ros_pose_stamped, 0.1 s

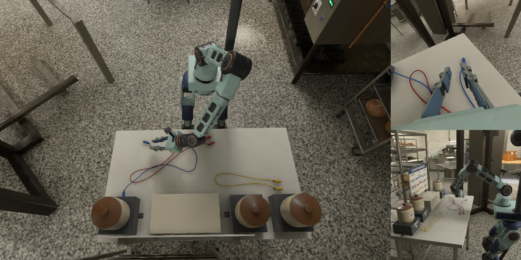R 455 -284 75, -17 -79 -59, -98 21 0, 29. Base. Camera 883 -57 1092, -45 -1 -89, 1 100 -2
pose: {position: {x: 0.4552, y: -0.2841, z: 0.0747}, orientation: {x: 0.559, y: -0.695, z: 0.286, w: 0.351}}
gripper: {position: 0.0289}
base: {forward: 0.0000, left: 0.0000, turn_left: 0.000}

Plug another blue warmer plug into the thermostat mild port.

pose: {position: {x: 0.4398, y: -0.2736, z: 0.0638}, orientation: {x: 0.521, y: -0.726, z: 0.260, w: 0.366}}
base: {forward: 0.0002, left: -0.0001, turn_left: 0.000}
